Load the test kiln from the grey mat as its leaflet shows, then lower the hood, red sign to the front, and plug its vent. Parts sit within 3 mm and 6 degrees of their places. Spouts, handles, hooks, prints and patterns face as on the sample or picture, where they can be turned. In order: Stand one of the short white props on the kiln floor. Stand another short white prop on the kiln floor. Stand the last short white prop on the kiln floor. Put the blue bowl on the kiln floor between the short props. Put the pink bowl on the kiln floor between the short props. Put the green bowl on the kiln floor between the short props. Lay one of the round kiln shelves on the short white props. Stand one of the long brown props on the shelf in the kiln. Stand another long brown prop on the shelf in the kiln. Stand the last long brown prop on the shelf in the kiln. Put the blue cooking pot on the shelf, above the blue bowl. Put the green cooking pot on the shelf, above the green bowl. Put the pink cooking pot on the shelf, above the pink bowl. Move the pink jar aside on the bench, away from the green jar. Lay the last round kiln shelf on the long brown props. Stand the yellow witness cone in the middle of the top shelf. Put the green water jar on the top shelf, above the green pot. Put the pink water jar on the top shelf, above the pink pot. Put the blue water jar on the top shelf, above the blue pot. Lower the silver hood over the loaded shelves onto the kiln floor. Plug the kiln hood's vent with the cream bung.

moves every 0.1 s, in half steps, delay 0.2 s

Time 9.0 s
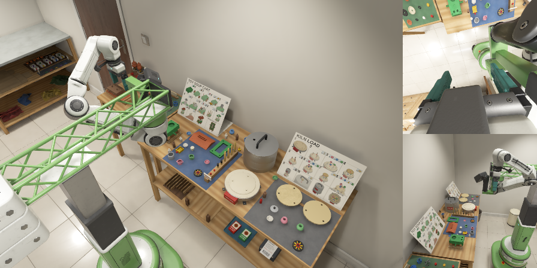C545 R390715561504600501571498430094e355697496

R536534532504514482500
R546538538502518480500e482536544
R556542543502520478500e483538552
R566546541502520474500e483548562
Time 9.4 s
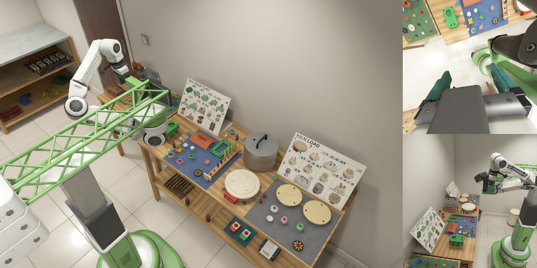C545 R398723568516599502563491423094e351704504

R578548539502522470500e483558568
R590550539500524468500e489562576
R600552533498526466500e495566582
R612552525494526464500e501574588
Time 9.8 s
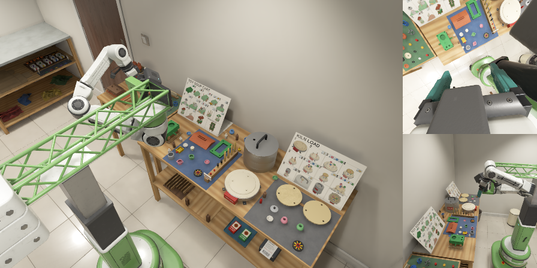C545 R414733576536593498546480413094e348715519

R622548515492526464500e511576594
R626546505488524468500e523574598
R628542491486524470500e533570596
R632540477482524472500
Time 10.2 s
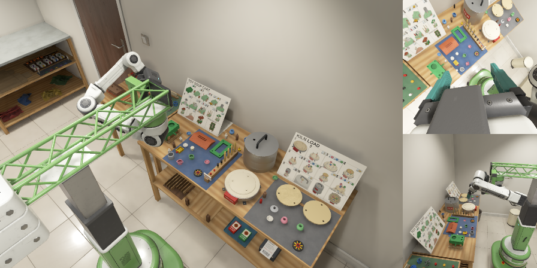C545 R440744580557581483522466409094e351731539

R634536465478524474500
R634534449476524476500e567574597
R633530433474526478500e575572589
R625528423472524482500
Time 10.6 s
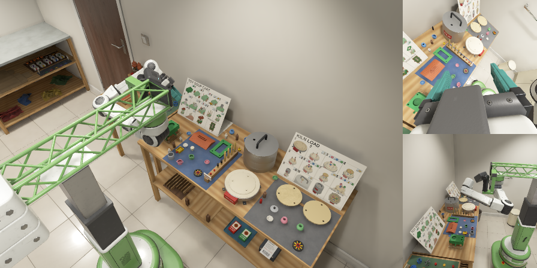C545 R472753571566562457494448415094e363746560

R607530423474520500500e591556577
R583538435486514522500e595524573
R565542447496508538500e595502567
R554544457502502544500e599492561
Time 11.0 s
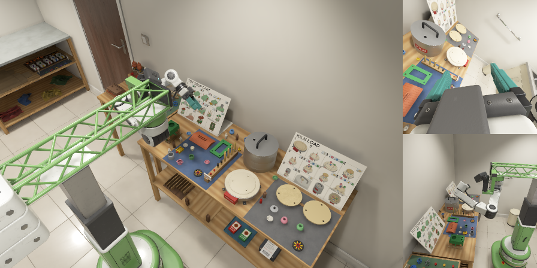C545 R493761555555558440487435425094e382757577

R552542461508500542500e605490555
R552540461512498538500e610490547
R550536460514494536500e608490537
R548532462514490534500e610490529
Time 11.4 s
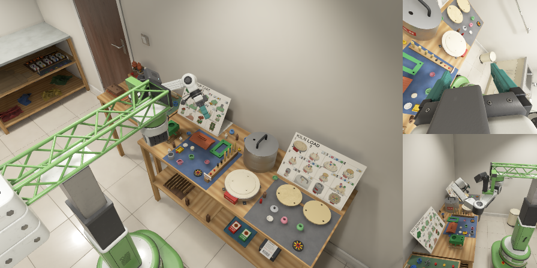C545 R504769547537573443504437423094e405756589

R546534462516486534500e610490523
R540538462516484534500e608486515
R532536464518480534500e598480509
R528536466520478532500e596480503
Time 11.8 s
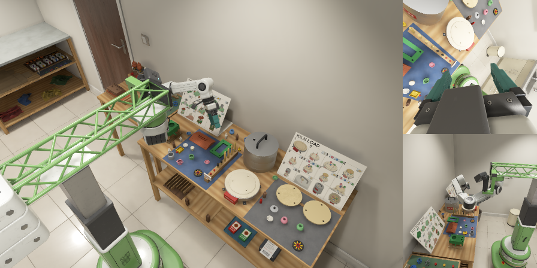C545 R514777539521587454527450418094e429753594

R526532468520478528500e594484497
R524526470520478524500e586484493
R522522474522478520500e582486489
R522520476522478514500e572484487
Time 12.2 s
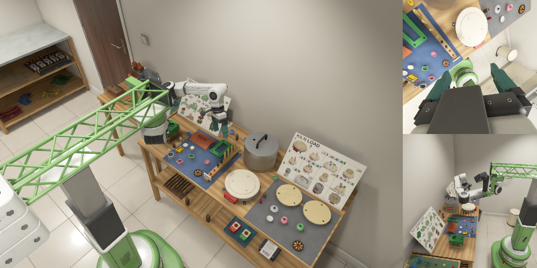C545 R519784532507595470549471418094e449750593

R520518476520480510500e566490485
R518512478518482508500e562486483
R518510480516482506500e558488481
R516508484516484504500e550488482
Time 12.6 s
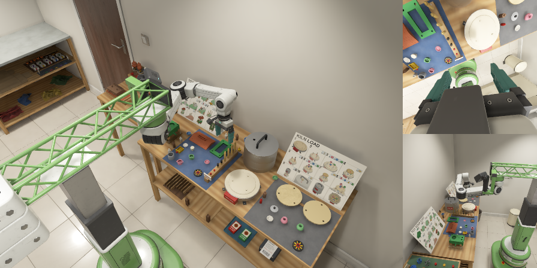C545 R524788527501599486563488424094e463747590

R514508484514486502500e542490484
R512506486512490502500e536492486
R510502490508492500500e526496490
R506502492506494500500e518498492
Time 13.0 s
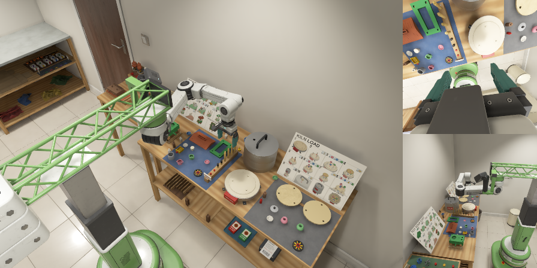C545 R527789524500600497571498430094e473744586

R504500494504496500500e514500494
hold
hold
hold
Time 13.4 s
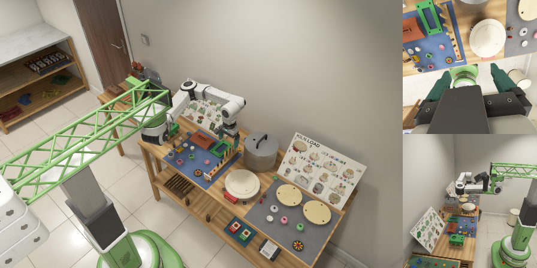C545 R528790522500600500574500432094e476744585

R500520502
R500542508500502500460
R500562526500506500460
R502572548500506500460
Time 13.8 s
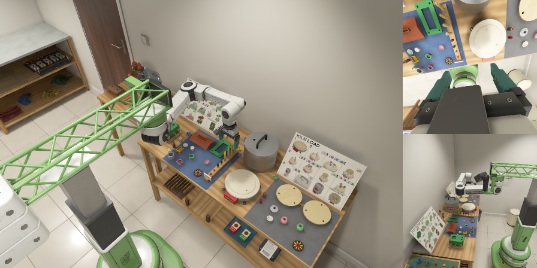C545 R528794523500600500573500432094e475747585

R503572570500506500500e446534519
R503564582500506498460
R503556588502506498460
R505550592502506500466
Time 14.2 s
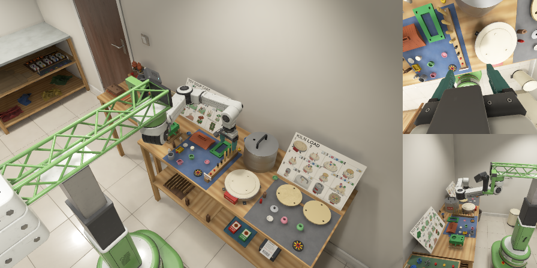C545 R529811539500600500569500428063e465755589

R505548594500506500500
R505548594500506500500e460516508
R503550592502506500500e466512506
R505548592502506498500e476514502
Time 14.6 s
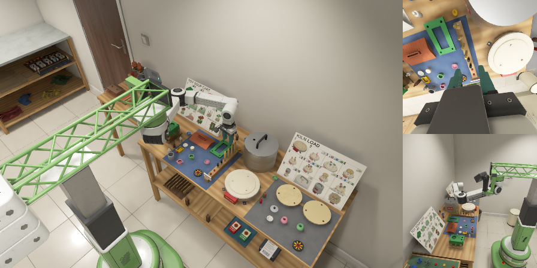C545 R530822560500600500566500425033e455760591

R505548594500506498500e478520500
R505548594500506500500e488520498
R503548592500506500500e494516498
R505548592502506500500
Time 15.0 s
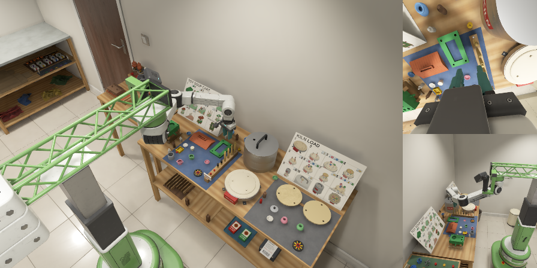C545 R531831578500600500563500422033e450764591

R505548594502506498500
R505550592500506498500
R505552590500506500500
R507554586502506500500
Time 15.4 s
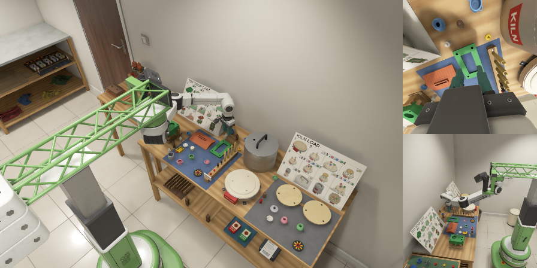C545 R532842598500600499559499419033e451769590

R505558572502506500500
R503560554502506498500e534522484
R504552530502504498500
R502538510
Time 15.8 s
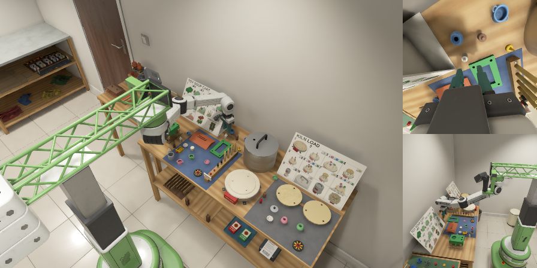C545 R533856615500600500555500417033e459774586

R502520498
hold
R502500498500502500500
hold
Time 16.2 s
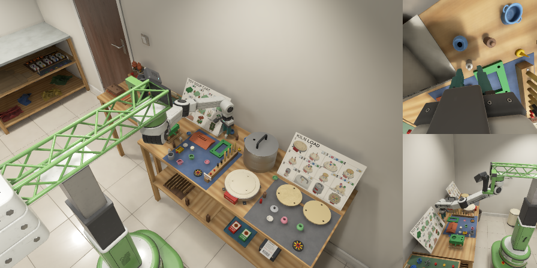C545 R533860615500600500555500416033e461777585

hold
hold
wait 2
R496514500
R492532502
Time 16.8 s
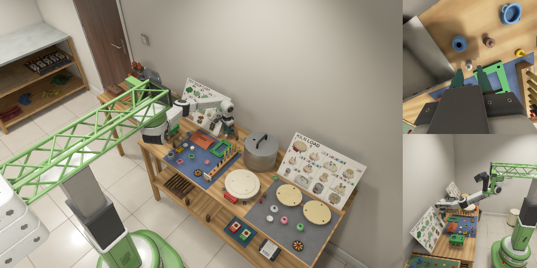C545 R534860615500600500554500416033e461777585

R494542502
R498542502
R500542500
R500536500
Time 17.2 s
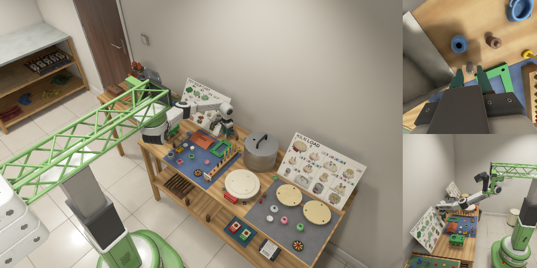C545 R533869616500600500554500416033e463781582

R500522498
hold
hold
R500498500500500500480
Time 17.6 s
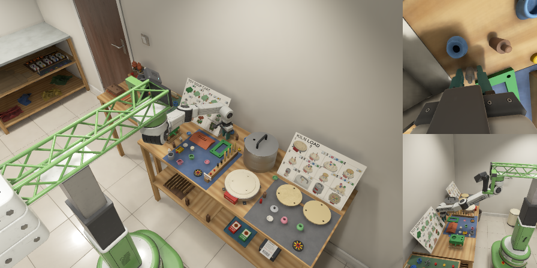C545 R533874615500600500554500416033e464784580

hold
hold
hold
hold
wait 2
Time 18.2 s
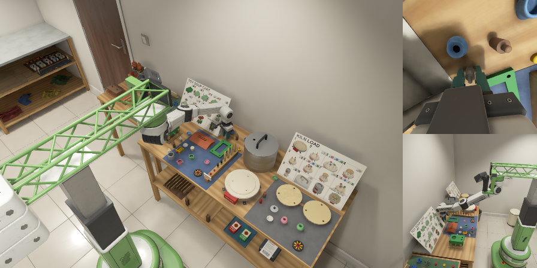C545 R533874615500600500554500416019e465784580

hold
R500500500500500500492
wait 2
R500480500
R500456500
R500426500500504500500e476458528
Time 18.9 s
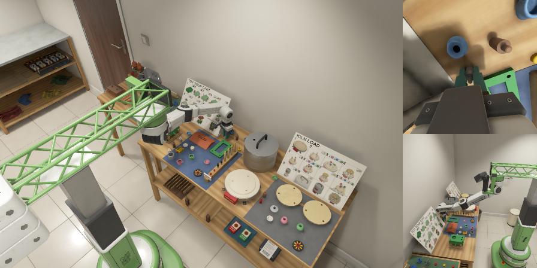C545 R533873615500600500554500416019e464783581

R500408498500508500500
R498398496500510502500
R500396490498510502500
R500400474498510500500e476448522
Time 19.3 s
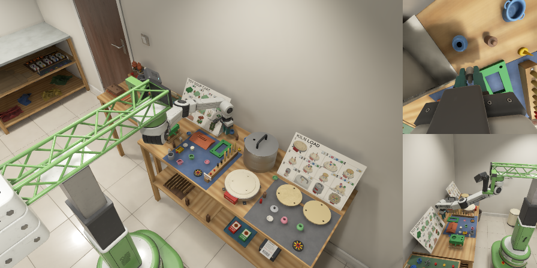C545 R533854615500600501550500413019e458773587

R498410456500512500500
R497432430500512500500
R497458410498512502500
R497482400498512502500e486492504
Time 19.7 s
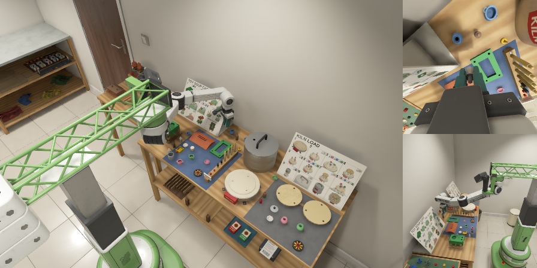C545 R532835606500600501543500410019e452764591

R497498394500510500500e490498502
R497508392500508500500e500508498
R499510394498508500500e508512496
R501510394498510500500
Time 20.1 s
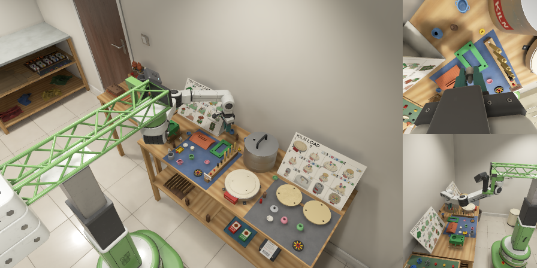C545 R531833586500600501536501407019e450764591

R505510394500510500500
R509510394500510500500
R513510394498510502500
R517508396500508502500e556510483
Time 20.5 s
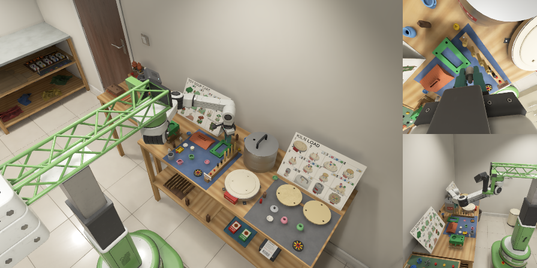C545 R532836561500600501529501404019e455767589

R521508396500508500500e562508479
R525510396500510500500e568512473
R529510398498510500500e572516465
R535508400498510500500e576514459
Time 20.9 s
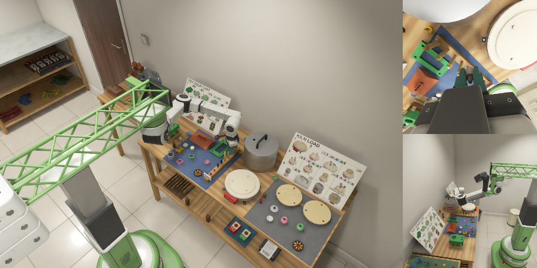C545 R536838541500600501523501403019e469769584

R537508402500510500500e578514453
R539510402500508500500e579514447
R541510402500508498500e577510443
R541512402500508498500e575510437
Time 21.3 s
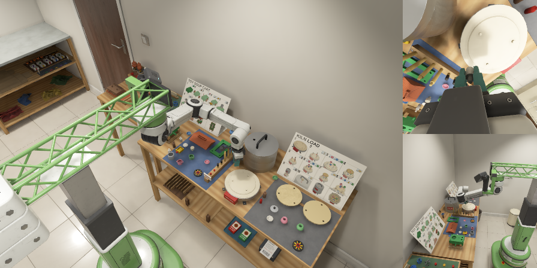C545 R543840519499600500516501401019e486772574

R541516406500508500500e569512433
R535524418500508500500e557516437
R527532432500508498500e541518446
R516536460498508498500
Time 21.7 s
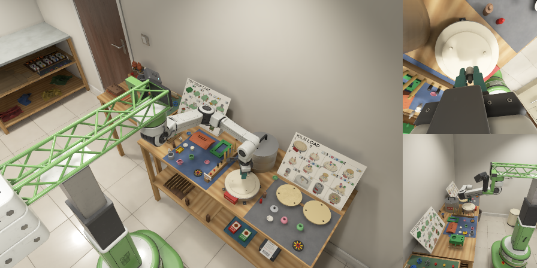C545 R552844497499600501509501400019e501775560

R508534484
R500522496500502500500
hold
hold
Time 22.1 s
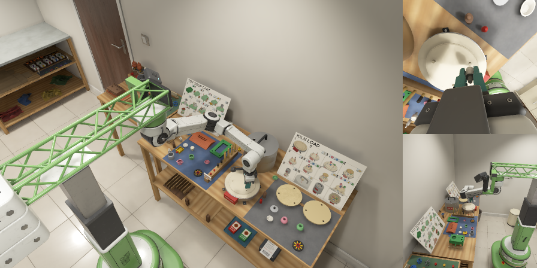C545 R555851491500600500505500400019e503779554

R500498502
hold
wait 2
R500512500
R502526502
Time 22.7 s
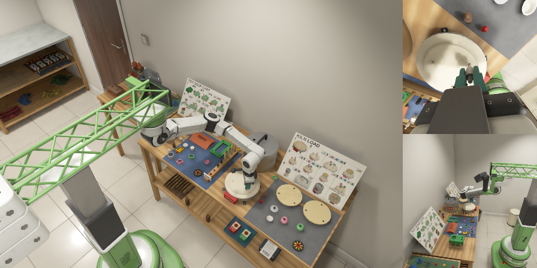C545 R555851491500600500505500400019e503779554

R500528502
R500524500
R500520500
R500516500
